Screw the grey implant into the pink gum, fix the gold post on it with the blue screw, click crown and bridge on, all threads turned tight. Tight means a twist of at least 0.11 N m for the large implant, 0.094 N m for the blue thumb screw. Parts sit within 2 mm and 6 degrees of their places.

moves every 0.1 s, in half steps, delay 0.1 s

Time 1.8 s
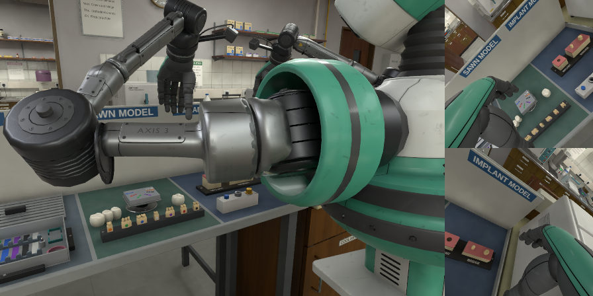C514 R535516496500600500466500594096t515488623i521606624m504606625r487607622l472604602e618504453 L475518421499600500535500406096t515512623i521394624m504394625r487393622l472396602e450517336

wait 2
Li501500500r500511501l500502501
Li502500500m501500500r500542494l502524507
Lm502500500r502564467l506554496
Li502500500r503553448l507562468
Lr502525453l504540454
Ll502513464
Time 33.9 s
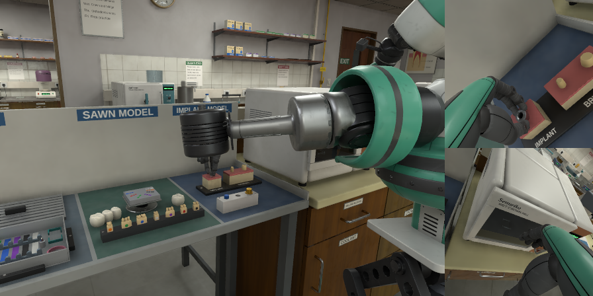C514 R613516483500600500486500599096t515488623i521606624m504606625r487607622l472604602e700489464 L489582498500600498531498405013t516467624i524439625m505439625r490459556l478460551e491525392

L501498502502592499500
L501496502502590499500e506516535
L503496501502580499500
L504496503502564499500t500485495i499506498m500507497
L503496501502534499500t500496499i500502499m500501499
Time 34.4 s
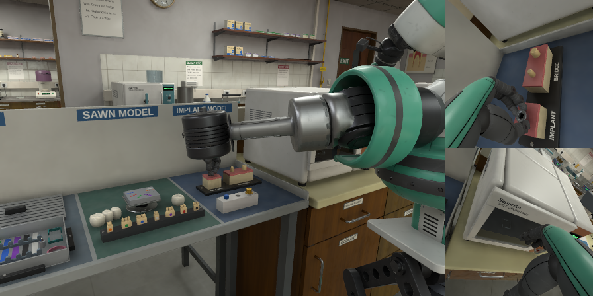C514 R613516483500600500486500599096t515488623i521606624m504606625r487607622l472604602e700489464 L489582498499600499457498410013t516468624i524440625m505440625r490457556l478459551e492527397

L504496500502502499500t500501500i500499500m500499500
L503498501500464500500t500501500i500498500m500498500
L502498499498438501500t500501499i500497500m500497500
L502500499498420501500t500501499i500497500m500497500
L504500498498412501500t500504499i500493500m500492500r500501502l500501501
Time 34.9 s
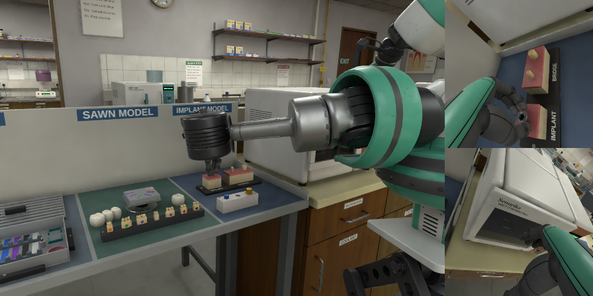C514 R613516483500600500486500599096t515488623i521606624m504606625r487607622l472604602e700489464 L489582499500600499463499407019t516472625i524438625m505438625r490457556l478459551e491527395

L502502499498410501500t499505500r501503503l500501503
L502500499500410500500t499504500m501495500r500502506l501503504
L500500500500406500500r500501504l501501506
L500500500500398500500r500500503l501500504
L498500501498392501500r500500502l501500503
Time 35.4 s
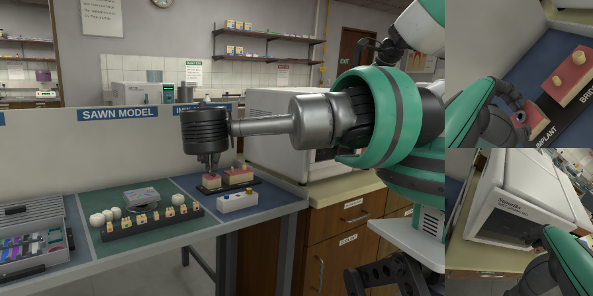C514 R613516483500600500486500599096t515488623i521606624m504606625r487607622l472604602e700489464 L490582498500600499538499407030t515476624i524431625m506431625r490460561l478461555e491524392

L498498501498390501500r500500502
L498498501498390501500t500496500i499503500m500505500r500500504l500500503e527538581
L500500500498392501500l500500502
L500500500498402501500i500503501
L502502499497416499500t500497501i500503501m500505500
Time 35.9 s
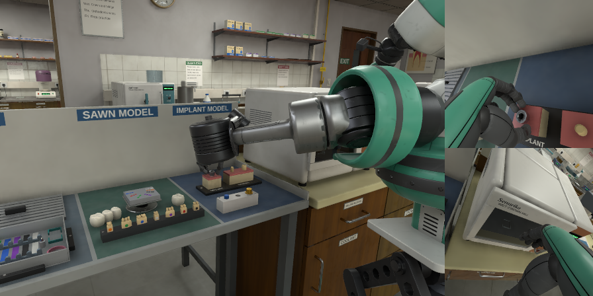C514 R613516483500600500486500599096t515488623i521606624m504606625r487607622l472604602e700489464 L489581499501600501597499474025t515474624i524433625m506434625r490460565l478461559e496533408

L502500499497444499500i500503500m500505500
L502500499497480499500t500497500i500506500m500505500
L501500497498516501500t500495500i500506500m500500499
L501500497500544500500t500494500m500500499
L501500497500566500500t500497499i500502499m500503499
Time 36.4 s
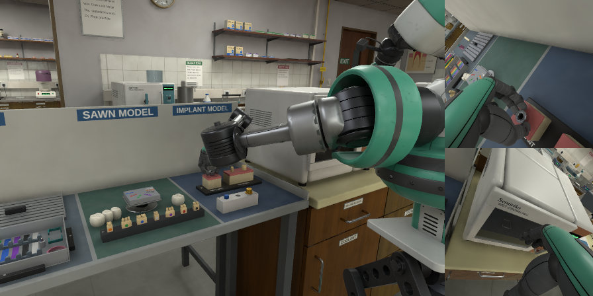C514 R613516483500600500486500599096t515488623i521606624m504606625r487607622l472604602e700489464 L490582499501600500600499510017t515470625i524438626m506438626r490460566l479461560e500537416

L501500497500588500500t500490497i499505498m500508498r500500498l500500498e464468427
L502500499500602500500t501483493i498509496m499511496r500500497l501500497
L502498499502608499500t502478492i498512496m499512495
L502498499501610497500t501479492r500500497l501499497
L502498499501612497500i498512496r500500497
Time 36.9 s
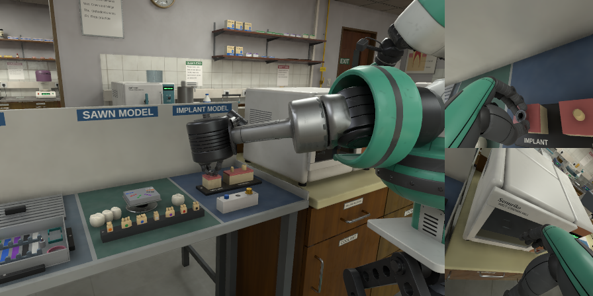C514 R613516483500600500486500599096t515488623i521606624m504606625r487607622l472604602e700489464 L490582498500600499580499440013t516468624i524439625m506439625r490460563l479461557e493530400

L502496499504608498500l501500498
L503496501504600498500r500500497l500500498
L501496502504594498500
L501496502504594498500m500512495r500499497l500500498
L501496502504592498500
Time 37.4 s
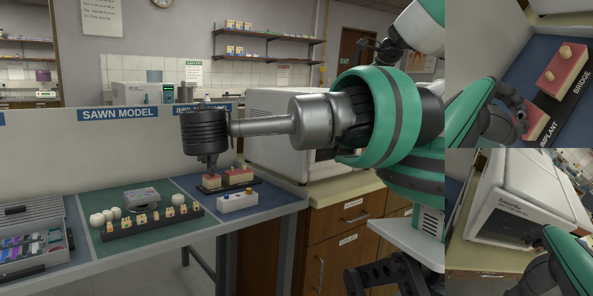C514 R613516483500600500486500599096t515488623i521606624m504606625r487607622l472604602e700489464 L490582498500600498504498400013t515468624i524440625m505439625r490460559l479460554e491524391

L501494502503584501500l500499498e509520540
L503494501503570501500t501484495i498508497m500508497l500499499
L503494501502540499500t500494498i499503499m500502499l500500501
L503494501500508500500t499500500i500499500m500499500r500500501
L502496499498470501500t499500500i500498500m500498500
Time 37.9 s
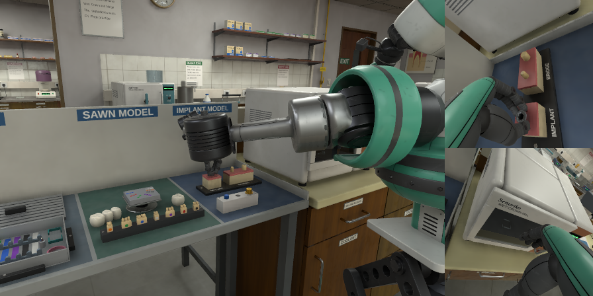C514 R613516483500600500486500599096t515488623i521606624m504606625r487607622l472604602e700489464 L490582498500600499445499417014t516469624i524440625m506440625r490459557l478460552e493529399

L500496500498442501500t500500499i500497500m500497500
L501500497500424500500t500500499i500497500m500497500
L502500499500414500500t501504499i500493500m500494500r500501501l500500501
L502502499500410500500t501506500i500493500m500494500r500502503l500500503
L502500499500408500500t500504500m500495500r500502503
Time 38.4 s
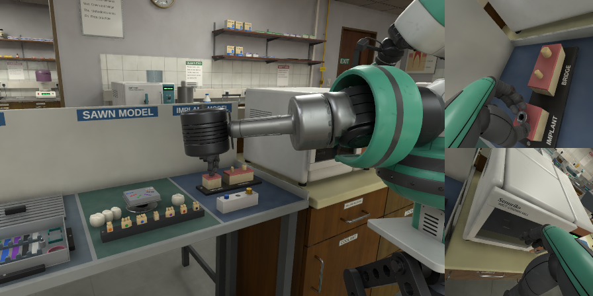C514 R613516483500600500486500599096t515488623i521606624m504606625r487607622l472604602e700489464 L490582498500600499489499401021t515472624i524436625m506436625r490459559l478460553e491524392

L500500500498406501500t500502501r499499504l500500503
L500500500497400499500r500499504
L498500501500394500500l500500502
L498500501498390501500r500500502e517534565
L500500500498390501500t500495500i500503500m501504500r500500502l501501502
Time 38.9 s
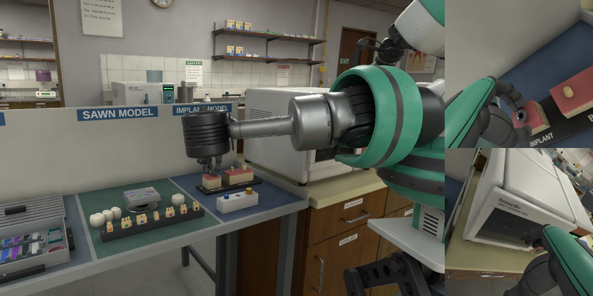C514 R613516483500600500486500599096t515488623i521606624m504606625r487607622l472604602e700489464 L490582498501600499566499424031t515477625i524431625m506431625r490460564l478460557e492527395

L500498500498392501500t500494500i500504500m501505500
L500500500498398501500t500494500i500504500
L500500500496414500500t500495500i500504500m500505500
L502500499496436500500t500495500i500504500m500505500
L502500499497466499500t500497500i500504500m500505500
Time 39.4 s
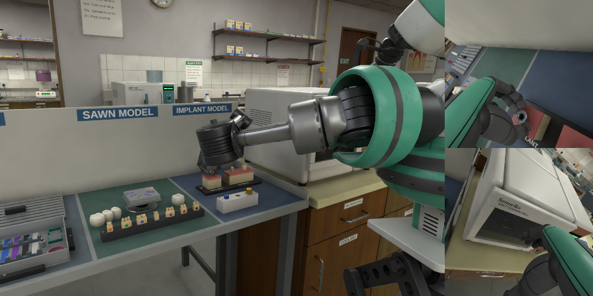C514 R613516483500600500486500599096t515488623i521606624m504606625r487607622l472604602e700489464 L490582499501600501600499501020t515470625i524435625m507436625r490460566l479461559e499536414

L502500499500490500500t500500499i500504500m500500499
L501500497500502500500i500505500m500500499
Lt501491498i499502499m499505498r500500499
Lt502483496i499505498m499509498r500500497l500499498
Ll501500497
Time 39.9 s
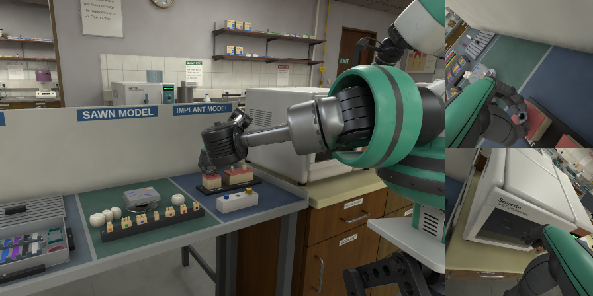C514 R613516483500600500486500599096t515488623i521606624m504606625r487607622l472604602e700489464 L490582498501600501599499515017t515470624i524439626m507438625r490460566l479461559e501537418

L500500500t501482495i499507498m500508497r500500497
L500500500500506500500m500509496r500500497l501500497
L500500500500516500500t501484495r500500497
L500502500500532500500i498508497r500500497l500500498
L500502500500550500500r500500497l500500498e475480459
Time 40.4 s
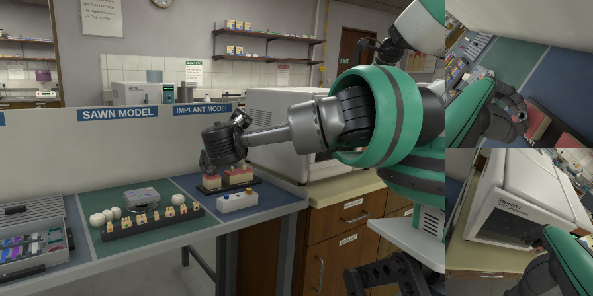C514 R613516483500600500486500599096t515488623i521606624m504606625r487607622l472604602e700489464 L490582498501600500599499511014t515467625i524438625m506439626r491460561l479461555e500536417

L500500500500572500500t501483494l500500498
L500500500502590499500t501481493i499509497m499510496r499499497l500499498
L500500500501602497500t501483494i499508498m500509496
L500500500502608499500t501481493i499509497l500499499
L503500501502608499500t501479492i498510497m500511495r500499499l500499499
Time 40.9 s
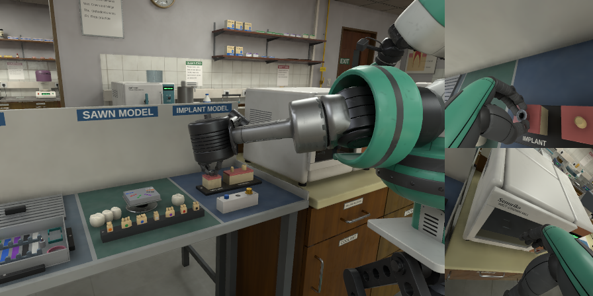C514 R613516483500600500486500599096t515488623i521606624m504606625r487607622l472604602e700489464 L490582498501600499586499449013t515467624i524438625m506439625r490460557l479460552e493530402

L503500501502608499500t501477492m499512495
L503498501502604499500t501478492r500498499l500499499
L501498502504598498500i498511496m499513494
L501498502504594498500
L501498502502592499500
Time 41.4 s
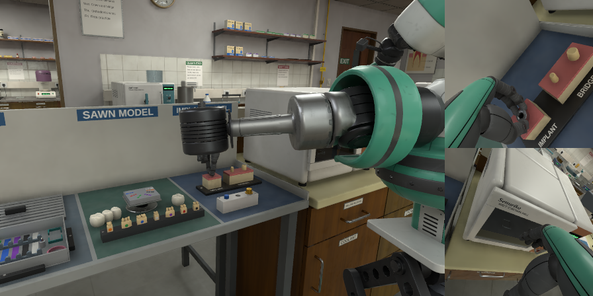C514 R613516483500600500486500599096t515488623i521606624m504606625r487607622l472604602e700489464 L489582498500600498514498401013t514467624i524439625m506439625r490458556l478459551e491524391

L502496504502588499500
L504496503502580499500
L504496503502562499500t501486496i499506498m500507497e510516542
Lt500497499i500501500m500501500
L503496501500496500500t499500500i500499500m500499500
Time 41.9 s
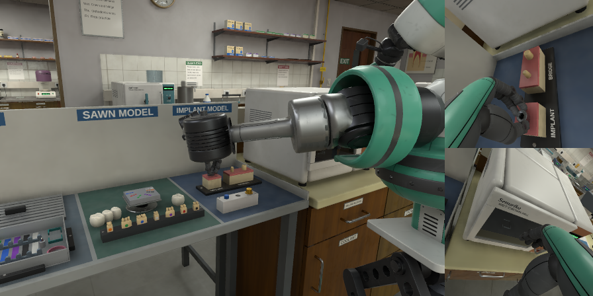C514 R613516483500600500486500599096t515488623i521606624m504606625r487607622l472604602e700489464 L489582498500600499448499415013t515468625i524439625m506440625r490457556l478459551e492529399

L504496498500462500500t499500499i500498500m500497500
L502498499498436501500t500500499i500497500m500497500
L502500499498420501500t500501499i500497500m500497500
L502502499498412501500t501506500i500493500m500494500r500501502l500501501
L502500499500410500500t501506500i500495500r500501504l500501503
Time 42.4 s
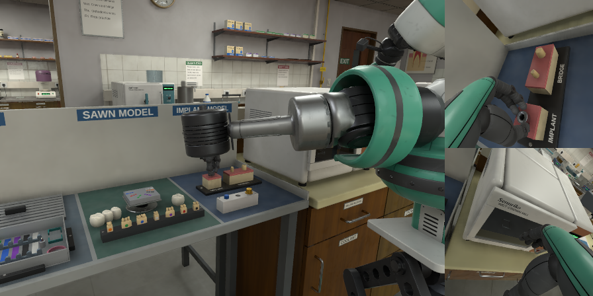C514 R613516483500600500486500599096t515488623i521606624m504606625r487607622l472604602e700489464 L489582498500600498478498402020t514471624i524436625m506436625r490457556l478459551e491525393

L502500499500408500500t501504500i500496500r500503505l501503504
L502500499500404500500m501498500r500501506l501501506
L500500500498398501500l500500504
L498498501498392501500r500499503l501500503
L498500501498390501500r500500502l500500502
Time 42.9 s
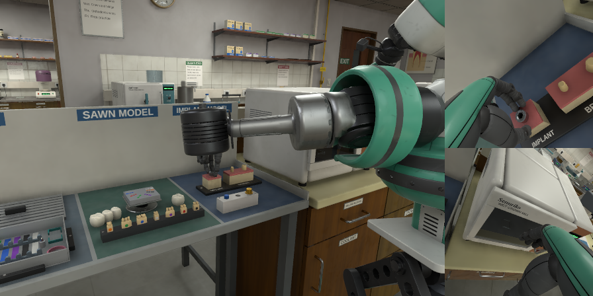C514 R613516483500600500486500599096t515488623i521606624m504606625r487607622l472604602e700489464 L490582498501600499555499417030t515476624i524431625m506431625r490460563l478461557e491525394

L498500501498390501500t500495500i500504500m500505500r500500502l501500502e527540581
L500500500498392501500
L500498500498402501500m500505500l500500501
L502500499496418500500t500496500i500504500m500505500
L502500499496448500500t500496500m500505500
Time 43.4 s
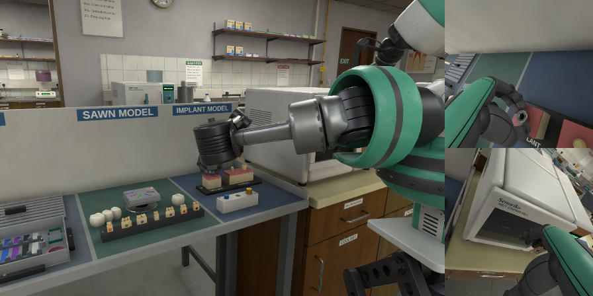C514 R613516483500600500486500599096t515488623i521606624m504606625r487607622l472604602e700489464 L490582498501600501600499492022t515472624i524435625m507435625r490459566l479461559e497535412

L502502499497484499500i500504500m500505500e508498516
L501500497500520500500t500501500i500504500m500500499
L501500497500546500500i499504500m500500499
L501502497500568500500t500495499i499501500m500504499
L502500499500588500500t501487497i498504498m499508498r500500498l501500498
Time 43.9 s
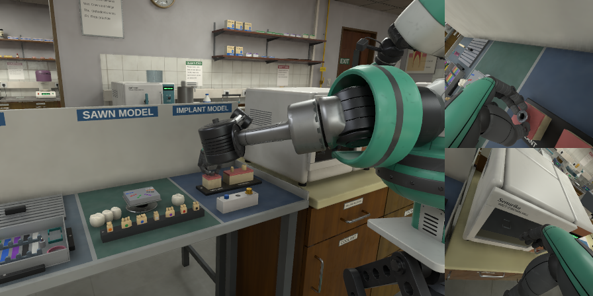C514 R613516483500600500486500599096t515488623i521606624m504606625r487607622l472604602e700489464 L490582498501600500600499494018t515471624i524438626m507437625r490459566l478461560e497534411

L502498499500602500500t502479494i498508497m499511496r500500497
L502498499502610499500t502478492i498511496m499511495l501500497
L502498499501612497500i499512496m500512495r500500497l501500497
L503498501501610497500t501479492r500500497
L503498501504606498500l500500498
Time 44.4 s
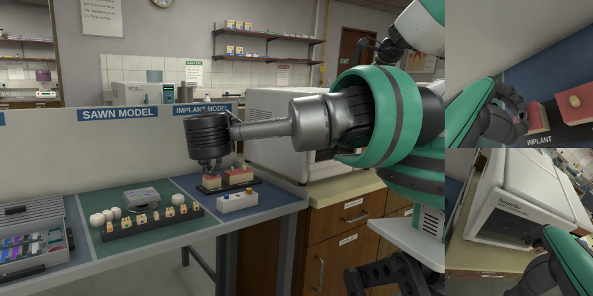C514 R613516483500600500486500599096t515488623i521606624m504606625r487607622l472604602e700489464 L489582498500600498566499425013t516467624i523438625m506439625r490460563l479461557e492527396

L503496501504600498500m499513494r500500497l500500498
L503496501504594498500
L503496501502594499500i498510497r500499497l500499498
L503494501502592499500
L503494501502582499500e508518543
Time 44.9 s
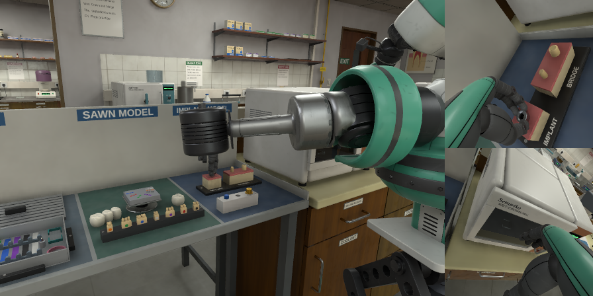C514 R613516483500600500486500599096t515488623i521606624m504606625r487607622l472604602e700489464 L489582498500600498486498401013t514468624i524440625m506439625r490460559l479460554e491525392

L503494501504566498500t502485495i498507497m500509496l500500499
L503494501503538501500t501495499i499502499m500502499l500501500
L503494501501506502500t499500500i500499500m500499500r500500501l500500501
L502496499498468501500t499500500i501498500m500498500
L502498499498440501500t499500499i501497500m500497500
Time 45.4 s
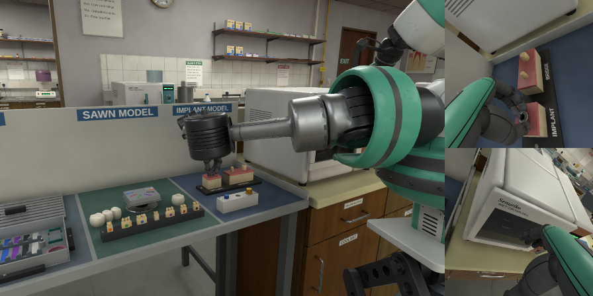C514 R613516483500600500486500599096t515488623i521606624m504606625r487607622l472604602e700489464 L490582499499600499447499415017t515471625i524439625m506439625r490459558l478460553e492527398

L501500497500420500500t500501499i500497500m500497500
L502500499500412500500t500505499i500494500m500493500r500501501l500501501
L502500499499410498500t501506500i499494500r500500503l501501503
L502500499499410498500t501504500r500500504l501502503
L500502500498406501500r500500504
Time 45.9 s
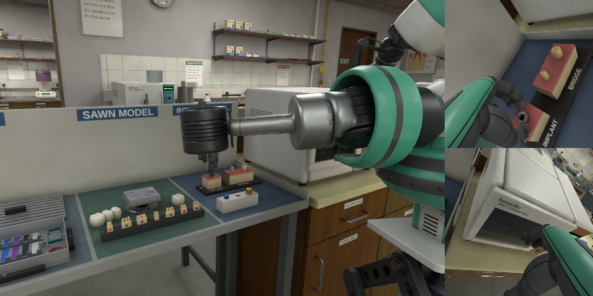C514 R613516483500600500486500599096t515488623i521606624m504606625r487607622l472604602e700489464 L490582498500600499506499400027t514475624i524433625m506432625r490459560l478461554e491523391

L500502500498398501500r499500503l500500502
L499500503498392501500l500500502
L498498501498390501500r500500502
L500498500498390501500t500496501i500503501m500505500r500501502l500499502e524536580
L500500500498392501500
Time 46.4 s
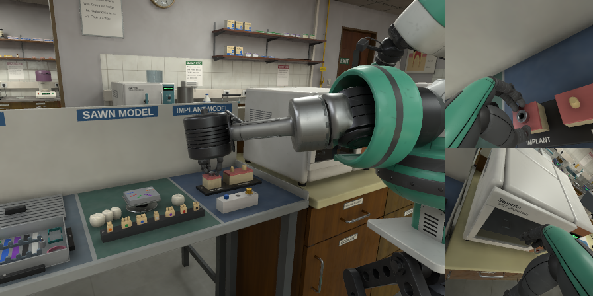C514 R613516483500600500486500599096t515488623i521606624m504606625r487607622l472604602e700489464 L490582498501600499580499440030t515476624i524431625m506431625r490459564l479462558e493529399

L500500500498400501500t500496500i500504500m500505500r500500501
L502500499496416502500t500495500i500507500m500505500
L501500497496438500500t500495500m500505500
L502500499497470499500i500506500m500505500
Li500501500m500500499
